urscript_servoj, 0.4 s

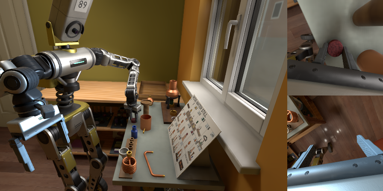R joints 136 102 -125 128 -96 94 -152, 323 -400 262, 20 0 -98, 0 -100 0, 110. L joints 65 57 -108 121 50 -74 152, 305 251 24, 4 16 -99, 97 -23 0, 38. Torso joints 465. Base. Camera 695 -657 579, -31 88 -36, 94 34 2
servoj([2.3777, 1.7766, -2.1786, 2.2280, -1.6679, 1.6345, -2.6604]) # right
rq_move(0) # right
servoj([1.1301, 0.9902, -1.8804, 2.1118, 0.8791, -1.2990, 2.6580]) # left
rq_move(167) # left
set_torso([0.465])
set_base([0.000, 0.000, 0.0000])

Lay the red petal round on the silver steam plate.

servoj([2.3778, 1.7778, -2.1781, 2.2288, -1.6683, 1.6351, -2.6608]) # right
servoj([1.1629, 1.0185, -1.8569, 2.1628, 0.9160, -1.3409, 2.6483]) # left
rq_move(173) # left
set_base([0.000, 0.000, -0.0001])
